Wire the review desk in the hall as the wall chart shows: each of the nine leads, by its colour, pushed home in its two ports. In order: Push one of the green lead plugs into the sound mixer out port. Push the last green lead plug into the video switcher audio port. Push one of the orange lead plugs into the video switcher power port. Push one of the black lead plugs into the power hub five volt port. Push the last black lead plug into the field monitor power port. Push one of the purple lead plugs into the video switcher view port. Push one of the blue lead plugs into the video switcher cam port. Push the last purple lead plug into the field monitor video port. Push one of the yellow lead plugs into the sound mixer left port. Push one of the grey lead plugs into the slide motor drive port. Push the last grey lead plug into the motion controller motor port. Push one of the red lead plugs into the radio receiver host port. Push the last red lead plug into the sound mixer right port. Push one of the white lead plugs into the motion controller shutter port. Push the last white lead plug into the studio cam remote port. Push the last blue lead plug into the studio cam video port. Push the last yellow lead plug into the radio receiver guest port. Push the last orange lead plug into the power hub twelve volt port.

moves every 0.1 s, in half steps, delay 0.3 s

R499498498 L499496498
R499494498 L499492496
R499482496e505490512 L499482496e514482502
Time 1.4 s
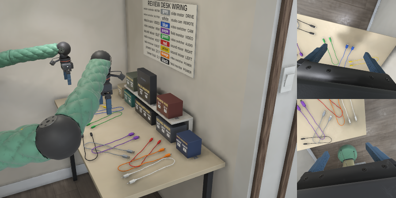C522 R452632533500600500544500410110e440595408 L367653684500600500456500590110e241617679

R499468496e505474512 L499466496e514466502
R497458497e505464512 L499454496e514456502
R497448497e505460514 L499446498e514452502
R499442498e503456513 L499440498e516450500
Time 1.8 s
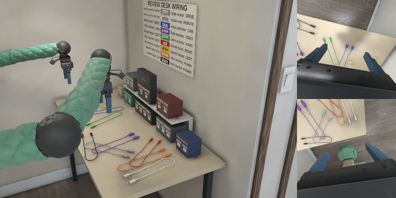C522 R452630533500600500544500410110e440594408 L367650684500600500456500590110e241616679

R501452498e505462514 L499452498e514456502
R501458496e505464512 L499456498e514456502
R499454496e505462512 L499454498e514452502
R497452495e505460512 L499452496e514452502
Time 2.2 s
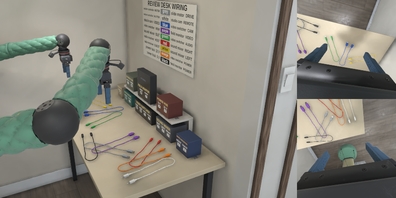C522 R452619533500600500544500410110e440584408 L367639684500600500456500590110e242607679

R497456497e505462514 L499454496e514454502
R499456498e505462514 L499454498e514454502
R499456498e505464514 L499454498e514456502
R499460498e505464512 L499458496e514456502
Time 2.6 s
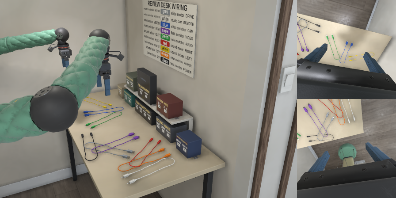C522 R452609533500600500544500410110e440575408 L367630684500600500456500590110e241597679

R499472496e505468512 L499470496e514458502
R499486496 L499484498
hold
hold
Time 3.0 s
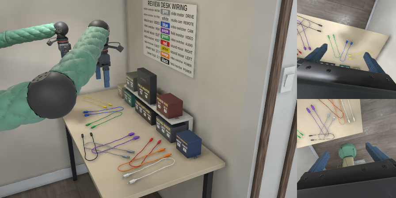C522 R452601533500600500544500410110e440565408 L367621684500600500456500590110e241588679

hold
hold
R496494482502500501460
R493494463504498499460
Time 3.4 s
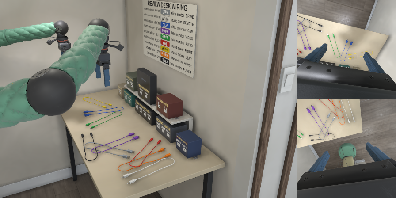C522 R452600533500600500544500410110e440563408 L367621685500600500456500590110e241585679

R490492435508498500460
R486490411512498503460
R484488388514496504460e471534391
R480488379516494502500e461536384
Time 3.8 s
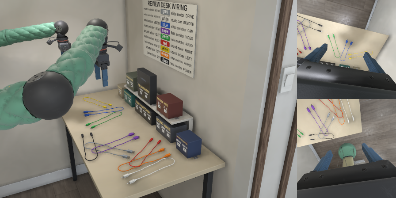C522 R451600528500600502545502411078e439564404 L367621685500600500456500590110e241585679

R480488375516496502500e451544379
R480488375514496504500e445548386
R482488375515496504500e438552390
R482488375515496504500e429552392
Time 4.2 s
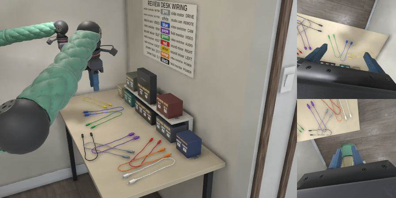C522 R447598504498599513548512413030e431571378 L367620684500600500456500590110e241585679

R480486373515496504500e422552396
R479486370515496504500
R479486368515496506500
R479488370513496506500
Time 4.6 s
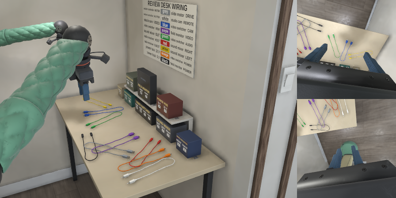C522 R443596477495597525550524417030e416582351 L367620685500600500456500590110e241585679

R482488375514496504500
R482488373515496504500
R478486372515496506500 L498498499
R478486374513496506500
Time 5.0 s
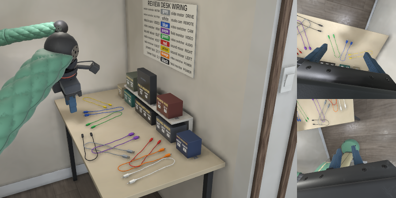C522 R439593449492593535551535421030e396595329 L367620684500600500456500590110e241585679

R481488385513498506500e432544467 Le510496501
R485490407511498505500
R490492437505498503500
R492494459503498503500
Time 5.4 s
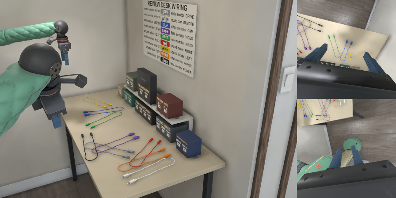C522 R435591421487588546552545427030e373607315 L367620684500600500456500590110e242585679

R494494482
hold
hold
hold
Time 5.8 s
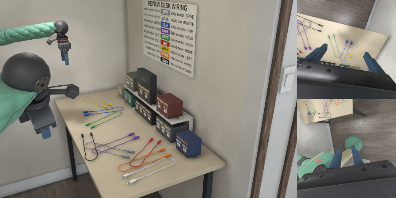C522 R434590408485585550552551431030e364614311 L367620684500600500456500590110e242585679

hold
hold
R496496499
R496496501
R496496501
